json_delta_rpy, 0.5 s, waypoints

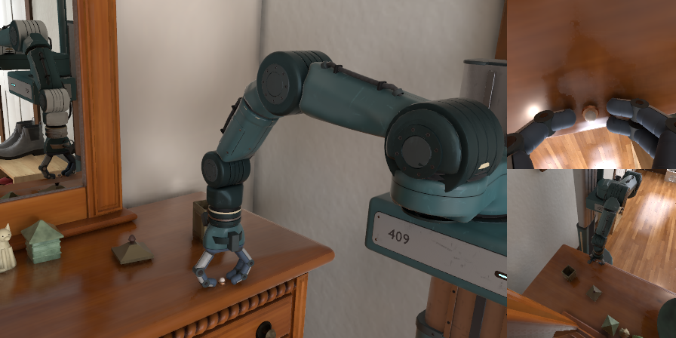R 185 -373 -1, 0 0 -100, -98 20 0, 26, tips 0 -21 108, 10 19 109, -10 19 109. Camera 739 289 484, -65 -70 -29, -74 67 4

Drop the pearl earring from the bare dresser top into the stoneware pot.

{"arm": {"position": {"x": 0.0, "y": 0.0, "z": -2.0}, "grip": 0.13, "thumb": {"thumb_x": 0.0, "thumb_y": 6.0, "thumb_z": -0.2}, "index": {"index_x": 0.0, "index_y": -7.2, "index_z": -0.1}, "middle": {"middle_x": 0.0, "middle_y": -7.2, "middle_z": -0.1}}}
